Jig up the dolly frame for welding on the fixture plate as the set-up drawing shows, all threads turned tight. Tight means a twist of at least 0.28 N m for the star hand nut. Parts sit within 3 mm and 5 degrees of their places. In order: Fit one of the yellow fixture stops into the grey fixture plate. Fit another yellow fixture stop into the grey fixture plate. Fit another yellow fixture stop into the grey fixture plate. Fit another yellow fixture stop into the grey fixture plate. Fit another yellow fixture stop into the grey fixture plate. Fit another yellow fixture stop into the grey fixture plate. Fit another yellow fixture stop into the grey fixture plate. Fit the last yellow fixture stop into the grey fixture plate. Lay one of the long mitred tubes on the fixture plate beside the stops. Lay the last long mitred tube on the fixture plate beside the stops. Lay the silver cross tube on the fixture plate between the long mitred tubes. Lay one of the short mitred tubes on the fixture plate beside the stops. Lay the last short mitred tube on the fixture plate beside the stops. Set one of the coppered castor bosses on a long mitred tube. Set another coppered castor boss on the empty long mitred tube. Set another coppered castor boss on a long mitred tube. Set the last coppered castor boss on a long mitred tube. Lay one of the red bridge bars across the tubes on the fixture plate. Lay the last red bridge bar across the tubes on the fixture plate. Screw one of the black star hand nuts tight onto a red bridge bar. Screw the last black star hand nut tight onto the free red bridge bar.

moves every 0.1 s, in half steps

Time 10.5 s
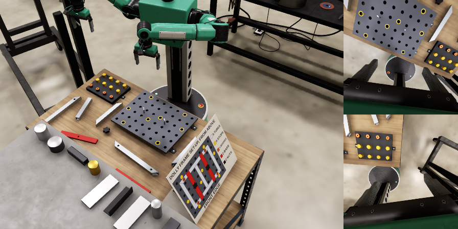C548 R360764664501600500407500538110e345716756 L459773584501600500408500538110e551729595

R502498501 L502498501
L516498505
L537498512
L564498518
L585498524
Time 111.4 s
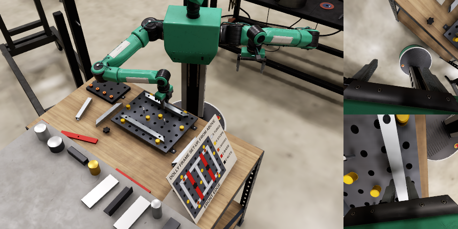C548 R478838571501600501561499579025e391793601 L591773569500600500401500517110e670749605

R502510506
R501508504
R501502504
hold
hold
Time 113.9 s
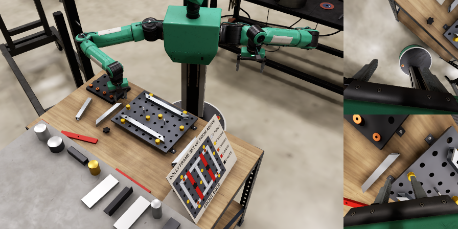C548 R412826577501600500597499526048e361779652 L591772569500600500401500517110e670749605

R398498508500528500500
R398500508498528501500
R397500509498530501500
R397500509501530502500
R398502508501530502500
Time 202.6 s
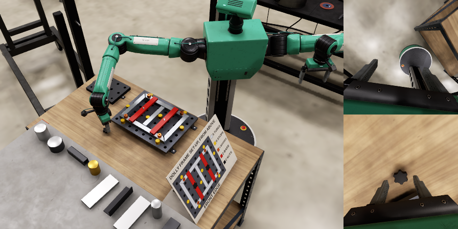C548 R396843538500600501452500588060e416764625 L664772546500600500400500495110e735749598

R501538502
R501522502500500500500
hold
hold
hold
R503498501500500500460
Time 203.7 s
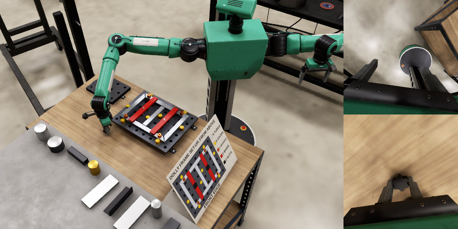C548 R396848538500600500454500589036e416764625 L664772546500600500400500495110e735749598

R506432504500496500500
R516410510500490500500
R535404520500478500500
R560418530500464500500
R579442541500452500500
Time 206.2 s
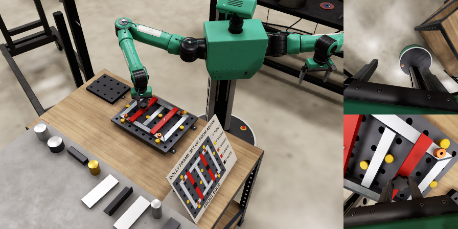C548 R447829564500600500400500493036e423756652 L665772546500600500400500495110e735749598

hold
hold
R501502502500516500500
R501502502500536500500
R501502502500564500500
R501502502500590500500e499502498
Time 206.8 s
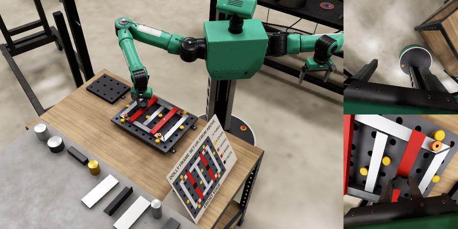C548 R447829564500600500402500519036e423756652 L665772546500600500400500495110e735749598

R500502500500604500500
R500502500500606500500
R498502501500604500500e499500498
R498502501500604500500
R499502503500604500500e500502496
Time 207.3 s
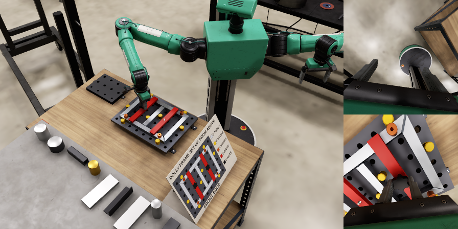C548 R448829564500600500459500591036e423756652 L665772546500600500400500495110e735749598

R497502504500606500500
R497502504500608500500e500502500
R497502504500606500500
R498502505500606500500
R498502505502606499500e499498498
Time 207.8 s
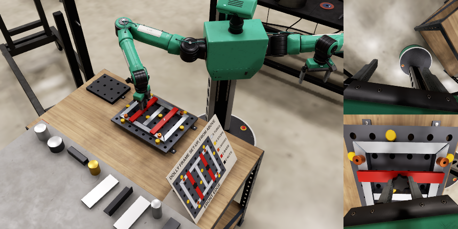C548 R448829564500600500552500585036e423755651 L665773546500600500400500495110e735749598

R498500505502606499500
R499500507500604500500e501504497
R499500507500604500500
R499500507502606499500
R500500509502606499500e500498500
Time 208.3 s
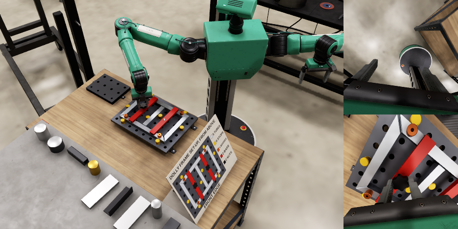C548 R447829563500600500600500506036e423755651 L665772546500600500400500495110e735749598

R502500508500606500500e500502500
R502500508502606499500e499500498
R502500508502606499500e499498498
R502500508500606500500e501500497
R504500507502606499500e499498498
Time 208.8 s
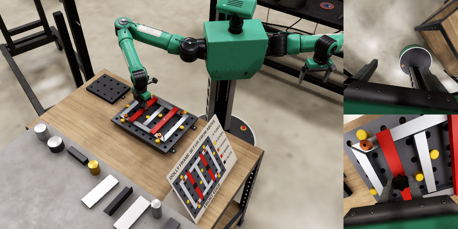C548 R447829564499600500561501421036e423755651 L665772546500600500400500495110e735749598

R504500507502606499500e499496498
R504500507500606500500e501496497
R505500506500604500500e500496500
R504500504500606500500e499500498
R504500504500606500500
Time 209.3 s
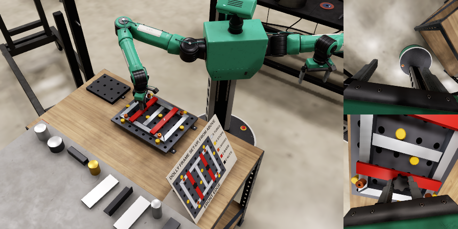C548 R447829564499600500469500405036e423754651 L664772546500600500400500496110e735750598

R504500504500600500500
R504500503500586500500e498500501
R504500503500566500500
R504500503500536500500
hold
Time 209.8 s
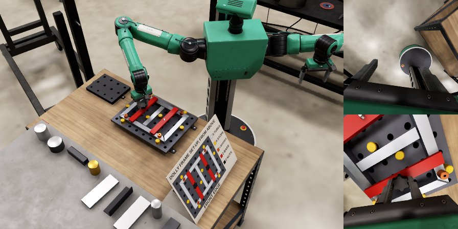C548 R447829564499600501417500445036e423754651 L665772546500600500400500496110e735749598

hold
R504500503500484500528
R504502503500464500500
R503502501500434500500
R501500502500406500500e498506501
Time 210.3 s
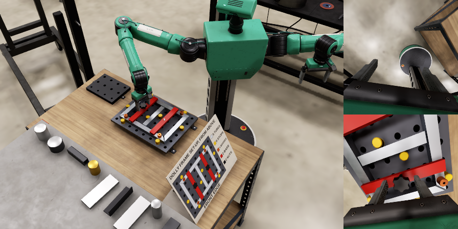C548 R448829564499600501434500425064e423753651 L665772546500600500400500495110e735750598

R499498503500392500500
R499498503500390500500
R501498502500390500500e499504498
R501498502500390500500
R501498502500390500500
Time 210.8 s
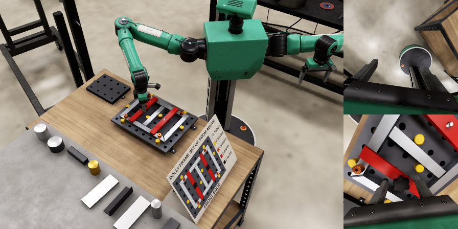C548 R448829564499600501529501404064e423754651 L665772546500600500400500495110e735750598

R501498502500392500500e498504501
R501498502499390498500
R501498502499390498500
R499500503500390500500e499504498
R501498502500390500500
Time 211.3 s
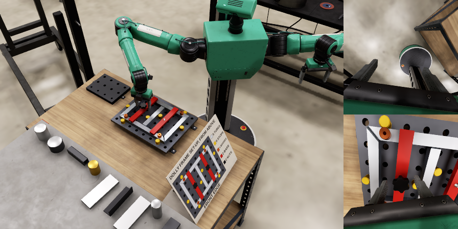C548 R447829564500600501597501475064e423755651 L665772546500600500400500495110e735749598

R501498502500390500500
R501498502500390500500e498506501
R501498502499392498500
R501498502499392498500
R499500503500388500500e499502498
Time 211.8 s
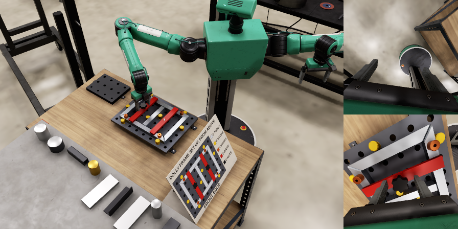C548 R447829564500600501572499570064e423755651 L665772546500600500400500495110e735749598

R501500502500390500500
R500498500500390500500
R501498502500390500500e499502498
R501498502499390498500
R501498502499390498500e500506500
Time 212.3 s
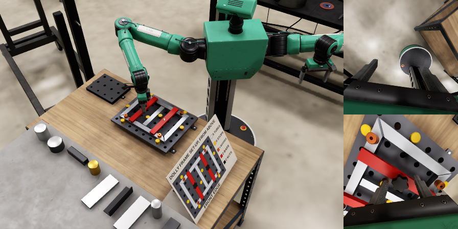C548 R448829564500600501477499597064e423755651 L665772546500600500400500495110e735749598

R499498503500390500500
R501500502500394500500
R501500502500412500500e498506496
R501498502500438500460
R499498503500480500460
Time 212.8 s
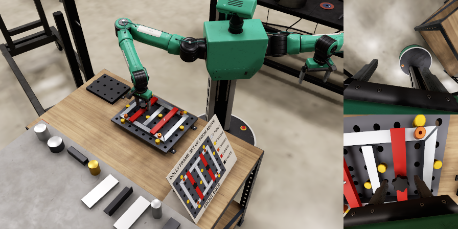C548 R448829564500600501412499548056e422756651 L665772546500600500400500495110e735749598

R499498503500522500460
R499498503500566500463
R499498503500596500500e500500500
R499498503501610502500
R499498503501614502500
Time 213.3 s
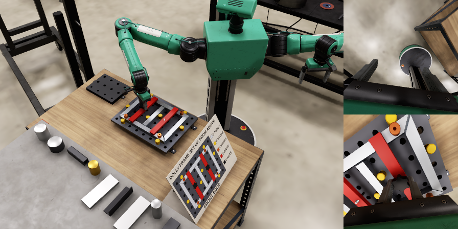C548 R448829564500600501455499589036e423756651 L665772546500600500400500495110e735749598

R499498503501614502500e498500501
R499498503501612502500
R498498505501612502500
R498498505501614502500e499502498
R498498505501614502500
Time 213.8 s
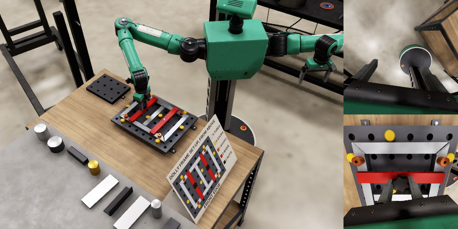C548 R448830564500600500554500584036e423756651 L665772546500600500400500495110e735749598

R498498505500612500500
R499498507500612500500e502498499
R499498507501612502500
R499498507503612501500
R501498506502614499500e498500501
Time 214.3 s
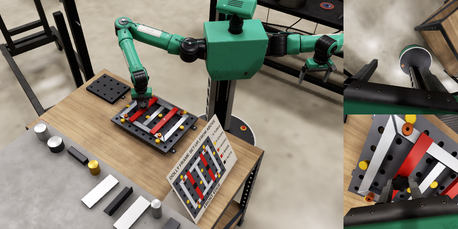C548 R447830564500600500600500496036e423754651 L665772546500600500400500495110e735750598

R501498506503614501500
R502498508503612501500
R502498508500612500500e502498499
R502496508502612499500e500504500
R504496507502612499500e499502498
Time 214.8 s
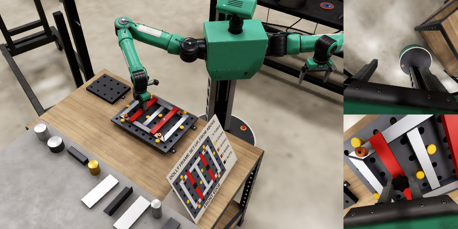C548 R447830564500600500547500412036e423755651 L664772546500600500400500495110e735749598

R503496505502612499500e498500496
R503496505502612499500
R503496505502614499500
R503496505502612499500e499500498
R503496505502608499500
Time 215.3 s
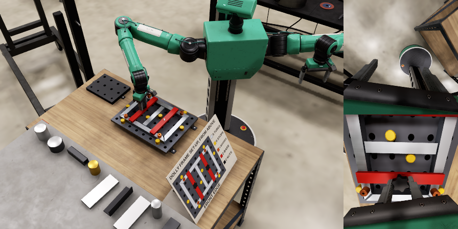C548 R447830564499600500448500415036e423754651 L665772546500600500400500495110e735749598

R502496504502588499500
R502496504502564499500e498502496
R502496504500536500500
hold
hold
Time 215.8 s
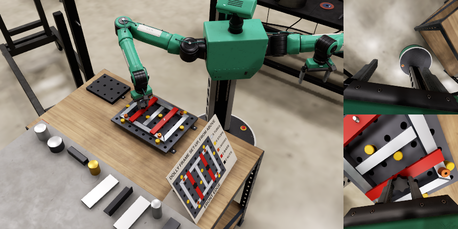C548 R447830564499600500413500450036e423754651 L664772546500600500400500495110e735749598

hold
R502498504502484499528
R502498504502464499500
R501498502500432500500
R501498502500404500500e499504498
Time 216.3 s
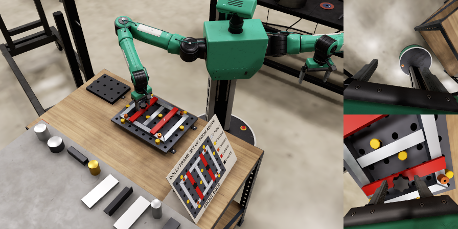C548 R447830564500600501430500429064e423753651 L665772546500600500400500495110e735749598

R501500502500392500500
R501500502499390498500e500506500
R501498502499390498500
R501498502500390500500e498506496
R501498502500388500500
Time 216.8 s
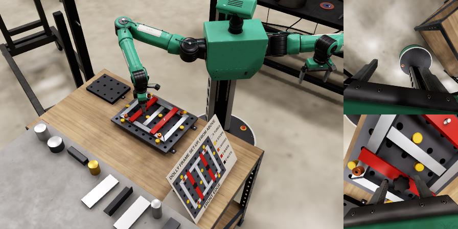C548 R447830564500600501524501403064e423754651 L665772546500600500400500495110e735749598

R501498502500388500500
R501498502500388500500e499500498
R501498502499390498500
R501498502499390498500e499506503
R499498503498390501500
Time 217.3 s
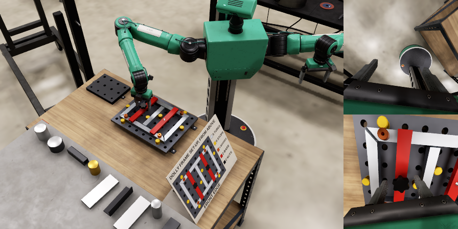C548 R447830564500600501596500472064e423755651 L665772546500600500400500495110e735749598

R501498502498388501500e500504500
R501500502500388500500
R501500502500388500500e499504498
R499498503500390500500
R499498503499390498500e501504502
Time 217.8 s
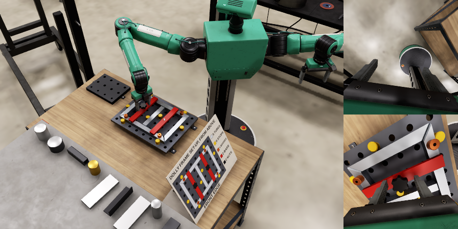C548 R447830564499600501573500568064e423755651 L665772546500600500400500495110e735749598

R501498502502388499500
R501498502500390500500
R501498502500390500500e499504498
R501498502500390500500
R501498502499388498500
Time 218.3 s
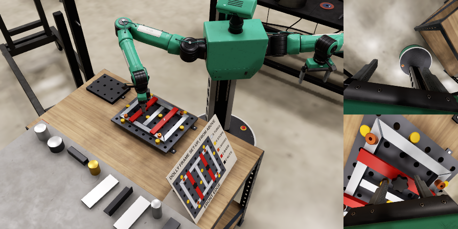C548 R448830564499600501478499598064e423755651 L665772546500600500400500495110e735749598

R501500502500388500500e499504498
R501498502500394500500
R500498500500414500500
R499498503500438500460
R501500502500480500460
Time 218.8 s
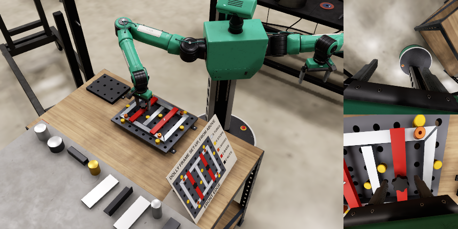C548 R447830564500600501412499547059e423755651 L665772546500600500400500495110e735749598

R501498502500522500460e498506501
R499498503500566500463
R499498503500596500500
R499498503500608500500e500500500
R499498503500612500500
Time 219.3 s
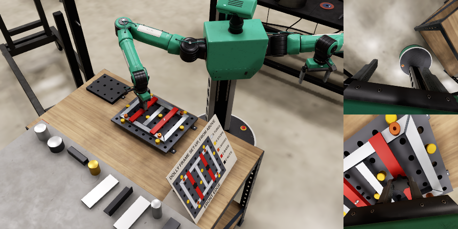C548 R448830564500600501454499589036e423755651 L665773546500600500400500495110e735749598

R499498503500614500500e500502496
R497498504501612502500
R497498504501612502500e498500501
R498498505500612500500
R498498505501614502500
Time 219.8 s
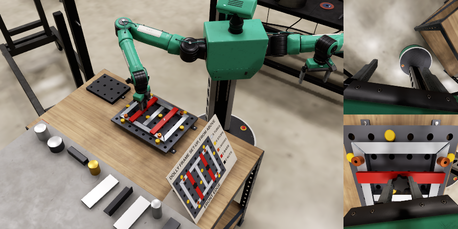C548 R448830564500600500554500584036e423755651 L665773546500600500400500495110e735749598

R498498505501612502500e499500498
R499498507500612500500
R499498507503614501500
R499498507503612501500e498500496
R501498506502612499500
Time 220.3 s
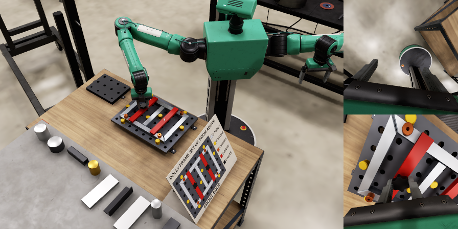C548 R447830564500600500600500497036e423755651 L665772546500600500400500495110e735749598

R501498506502614499500e499502498
R502498508502612499500
R502498508502612499500e500500500
R504498507502612499500e499500498
R504496507502612499500e499500498
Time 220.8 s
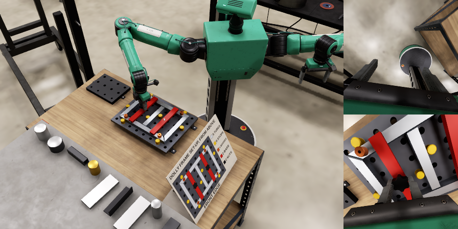C548 R447830564500600500548500412036e423755651 L664772546500600500400500495110e735749598

R504496507502612499500e499498498
R503496505502612499500e499498498
R503496505502612499500
R504496504502612499500e498500496
R504496504502610499500
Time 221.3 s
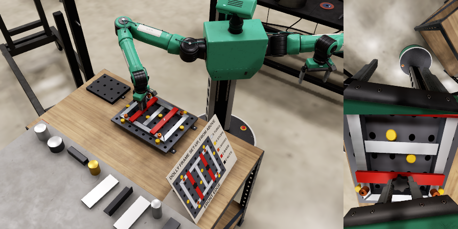C548 R447830564499600500449500414036e423754651 L664772546500600500400500495110e735749598

R504496503502590499500
R504496503502566499500
R502496504500536500500
hold
hold
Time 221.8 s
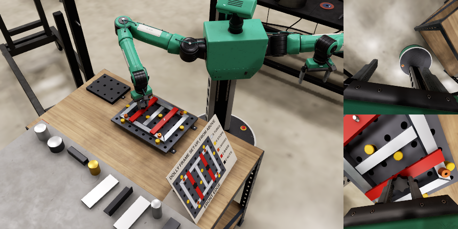C548 R447830564499600500414500450036e423753651 L665772546500600500400500495110e735749598

hold
R504498503500484500528e498508501
R504498503500464500500
R504498503502432499500
R501498502500406500500e499504498
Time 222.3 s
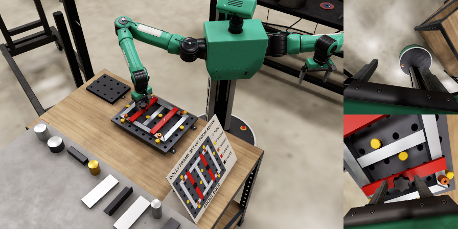C548 R448830564500600501431500428064e423754651 L665772546500600500400500495110e735749598

R498500501500392500500
R499498503500388500500
R501498502499390498500e500504500
R501498502499390498500
R501498502500392500500
